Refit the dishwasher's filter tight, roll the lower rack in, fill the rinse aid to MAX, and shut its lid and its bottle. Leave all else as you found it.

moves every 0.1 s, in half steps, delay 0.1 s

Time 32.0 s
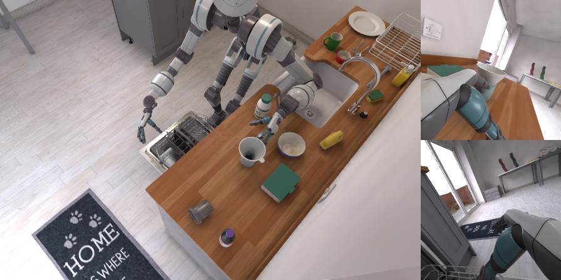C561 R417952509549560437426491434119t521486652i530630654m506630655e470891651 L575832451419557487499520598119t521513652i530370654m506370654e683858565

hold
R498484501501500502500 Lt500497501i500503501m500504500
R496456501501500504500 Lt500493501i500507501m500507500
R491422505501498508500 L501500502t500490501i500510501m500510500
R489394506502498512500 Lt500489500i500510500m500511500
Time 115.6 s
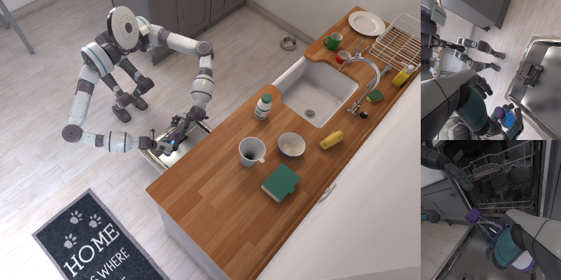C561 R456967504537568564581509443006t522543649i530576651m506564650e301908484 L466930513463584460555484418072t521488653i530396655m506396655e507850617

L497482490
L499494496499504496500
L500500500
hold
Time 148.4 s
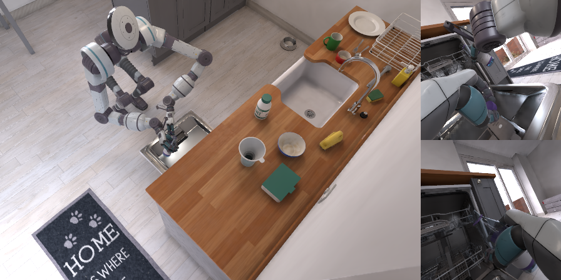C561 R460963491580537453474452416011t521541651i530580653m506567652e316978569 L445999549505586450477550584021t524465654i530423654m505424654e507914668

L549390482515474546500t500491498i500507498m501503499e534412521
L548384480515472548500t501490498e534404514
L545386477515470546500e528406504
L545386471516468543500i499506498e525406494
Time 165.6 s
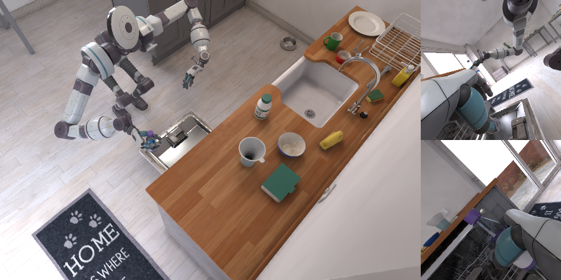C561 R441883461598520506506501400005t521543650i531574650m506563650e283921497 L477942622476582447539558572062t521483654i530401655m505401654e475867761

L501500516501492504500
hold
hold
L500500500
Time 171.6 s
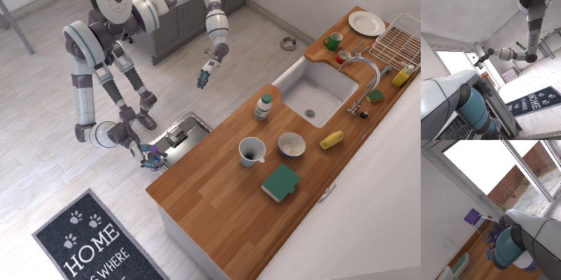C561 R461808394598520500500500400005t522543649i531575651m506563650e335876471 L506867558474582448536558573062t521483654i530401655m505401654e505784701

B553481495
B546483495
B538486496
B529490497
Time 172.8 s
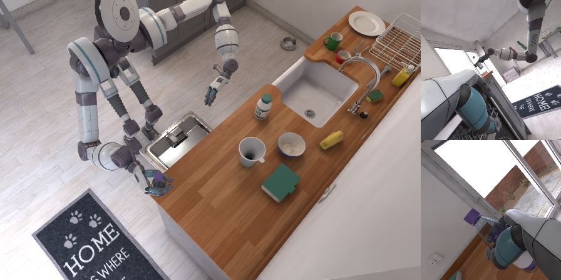C561 R469808365598520498498500400005t522543649i531575651m506563650e346876441 L517867528473582449538558572062t521483654i530401655m505401654e520784667

hold
hold
hold
hold
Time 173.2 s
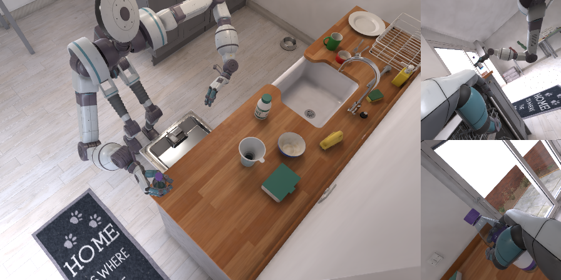C561 R469808365598520498498500400005t522543649i531575651m506563650e346876441 L517867528473582449538558572062t521483654i530401655m505401654e521784667

R520500483
R543500465
R571502446
R588504434
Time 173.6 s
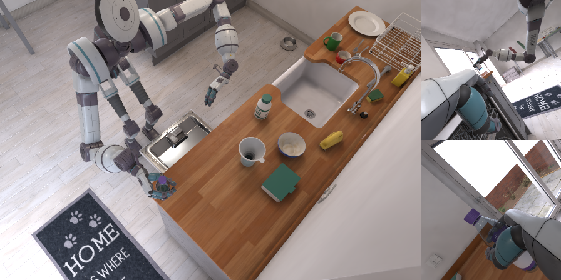C561 R474808360598520498498500400005t522543649i531575651m506563650e350875439 L517867528473582449538558572062t521483654i530401655m505401654e520784667

R595504428500500500500e580462468
R594506426e578456467
R594506426500500500500
R595508428502498499500
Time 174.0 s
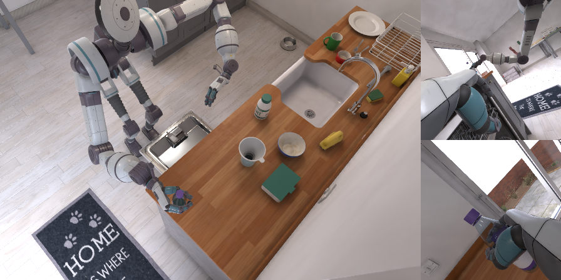C561 R494809345598520500499500400005t522543649i531575651m506563650e365867432 L517867528473582449538558572062t521483654i530401655m505401654e521784667

R598510431
R598512431500500500500
R598514433500500500500
R599516435e584428480
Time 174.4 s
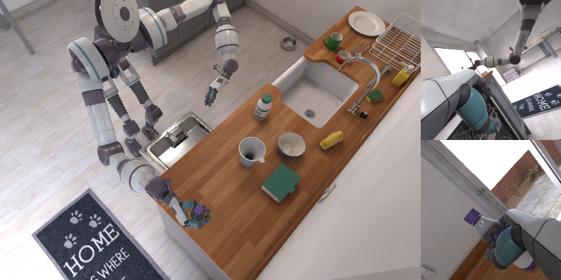C561 R514812330598520502502501400005t522543649i531575651m506563650e382856426 L517867528473582449538558572062t521483654i530401655m505401654e521784667

R601522441502504499500e588424487
R600526445501506497500
R591526456499506496500
R577526465499508496500
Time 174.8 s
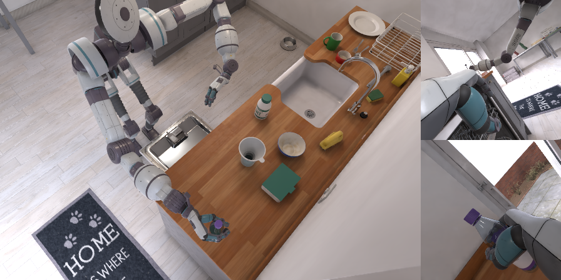C561 R534817318598518502501502400005t522543649i531575651m506563650e400840423 L517867528473582449538558572062t521483654i530401655m505401654e520784667

R554520479501508497500
R534514487
R515520493500504500500
R505528496
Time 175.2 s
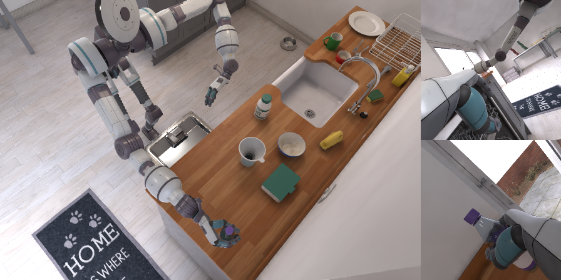C561 R544821314599515498498502400005t522543649i531575651m506563650e413827424 L517867528473582449538558572062t521483654i530401655m505401654e521784667

R500534500
R500524500
R500516500
R500508500
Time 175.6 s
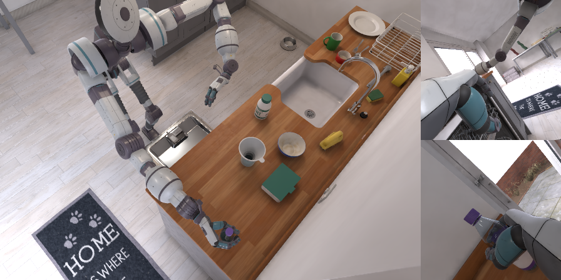C561 R544826314599515498497502400005t522543649i531575651m506563650e413828424 L517867528473582449538558572062t521483654i530401655m505401654e520784667

Rt509545477m500493497
hold
hold
R500506500t504524491i499490497m501496498
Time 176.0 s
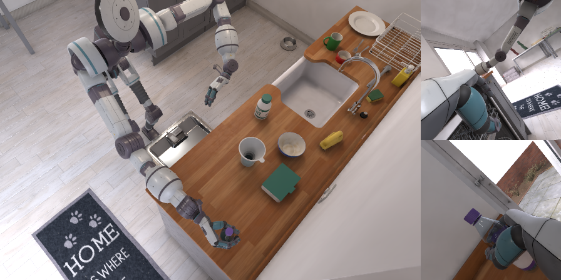C561 R544827314599515498497501400005t522543649i531575651m506563650e414828424 L517867528473582449538558572062t521483654i530401655m505401654e521784667

R500502500t499500500i500499500m501500500
Ri500501500
Rt500501499m500501499
Ri500501500m499501500
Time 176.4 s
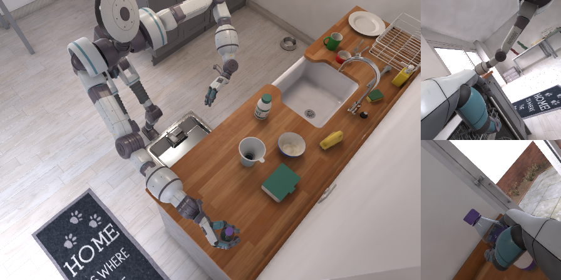C561 R544827314599516498497502400011t521539650i531577651m507564651e414828424 L517867528473582449538558572062t521483654i530401655m505401654e521784667

R497502499t501502499m499501500
Rt500497500i500505501m499506501
Rt500489502i499514502m500518502
Rt499482503i499522503m500526503
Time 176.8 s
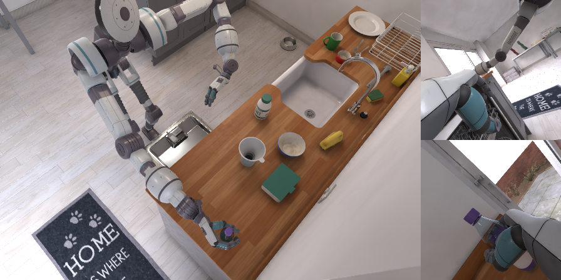C561 R544827314599516498497502400017t522538650i531581652m506569651e413828424 L517867528473582449538558572062t521483654i530401655m505401654e521784667

Rt500482503i499521502m500524503
Rt500486502i499514501m500517502
R498498501t500489501i499510500m500512501
Rt500489500i500509500m500511500
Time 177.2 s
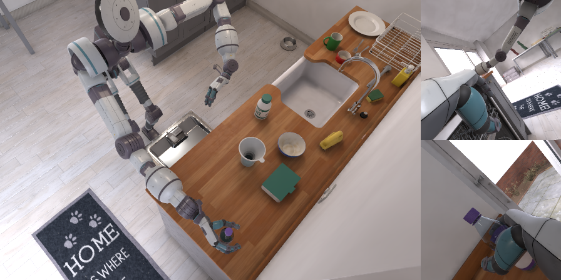C561 R544827314599516498497502400063t521518653i530605655m506597655e413829424 L517867528473582449538558572062t521483654i530401655m505401654e521784667

Rt500489500i500510500m500511500
Rt500489500i500510500m500511500
Rt500489500i500511500m500511500
R498498501t500489500i500509500m500511500
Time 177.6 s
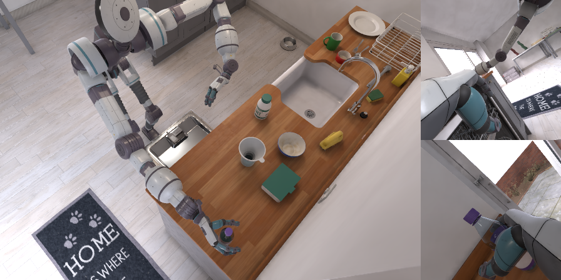C561 R544827314599516498497502400090t521504654i530618655m506611655e413829424 L517867528473582449538558572062t521483654i530401655m505401654e521784667

Rt500489500i500509499m500511500
hold
hold
R496498499i500499501
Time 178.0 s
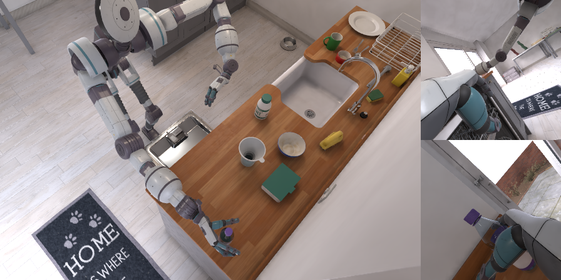C561 R543827314599516498497502400114t521491653i530629654m505623655e413829424 L517867528473582449538558572062t521483654i530401655m505401654e521784667

R492492501i500498501
R481482500i500498501
R469472501i500498501
R454464500i500497501
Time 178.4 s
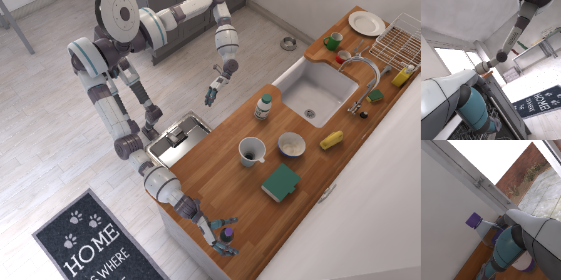C561 R541824314599516498497502400114t521491653i530627654m505623655e411831424 L517867528473582449538558572062t521483654i530401655m505401654e520784667

R446456501i500497500
R435450502t500501500i500498500
R429446502e441528485
R425448503e438524482
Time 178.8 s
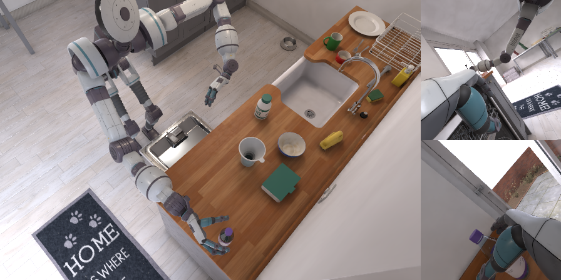C561 R529815314599516497497502400111t521492653i530623655m505623655e403838423 L517867528473582449538558572062t521483654i530401655m505401654e520784667

R419448503498498501500e433520481
R408452502488496508500e419516475
R396456502478496516500e400510469
R389458502473494519500
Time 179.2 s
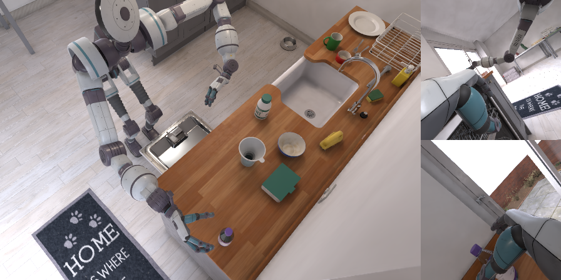C561 R511804314598520497497496400111t521492653i530624655m505623655e389843420 L517867528473582449538558572062t521483654i530401655m505401654e521784667

R389460502471494520500
R391460501471494520500
R398464503473494519500
R415468504478494516500
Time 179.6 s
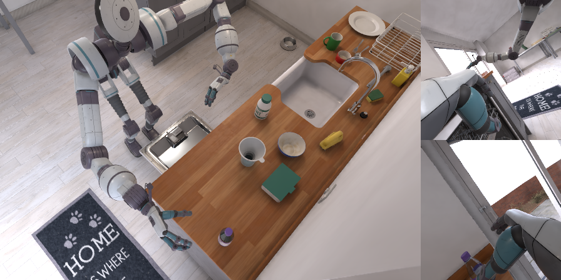C561 R488796315594533493502476403111t521492653i530624655m505624655e367843414 L517867528473582449538558572062t521483654i530401655m505401654e520784667

R437478501483496512500
R466490500492496507500
hold
R500500500
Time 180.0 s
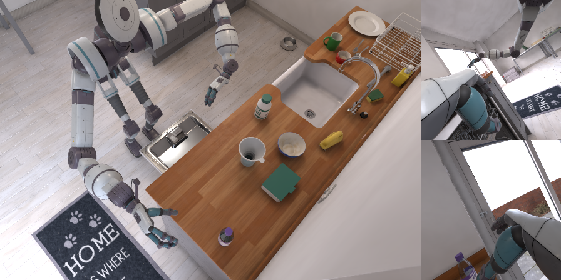C561 R477792315592539492506467406111t521492653i530624655m505624655e353840411 L517867528473582449538558572062t521483654i530401655m505401654e521784667

hold
hold
hold
hold
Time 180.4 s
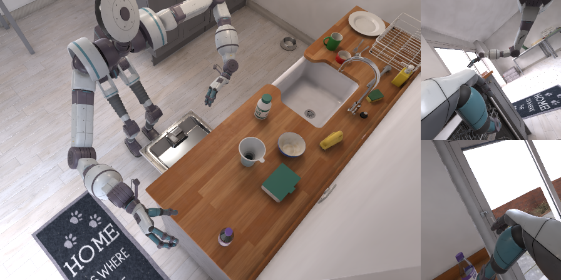C561 R477792315592539493506467406111t521492653i530624655m505624655e352840411 L517867528473582449538558572062t521483654i530401655m505401654e521784667

hold
hold
hold
hold
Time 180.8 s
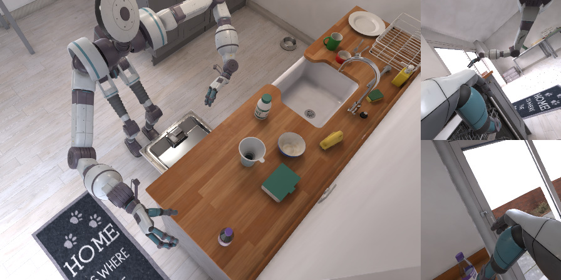C561 R477792315592539493506467406111t521492653i530624655m505624655e352840411 L517867528473582449538558572062t521483654i530401655m505401654e521784667

hold
hold
hold
hold
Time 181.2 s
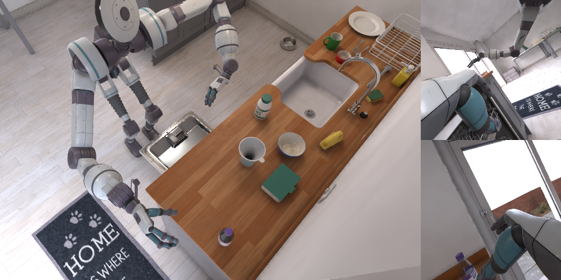C561 R477792315592539493506467406111t521492653i530624655m505624655e352840411 L517867528473582449538558572062t521483654i530401655m505401654e521784667

hold
hold
hold
hold
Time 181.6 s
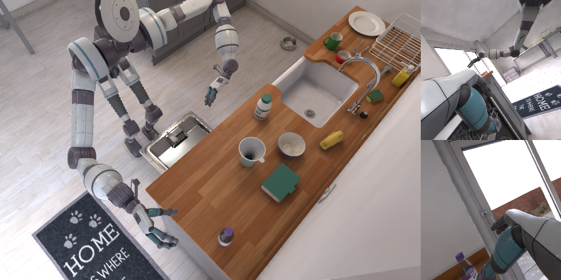C561 R477792315592539493506467406111t521492653i530624655m505624655e352840411 L517867528473582449538558572062t521483654i530401655m505401654e521784667

done
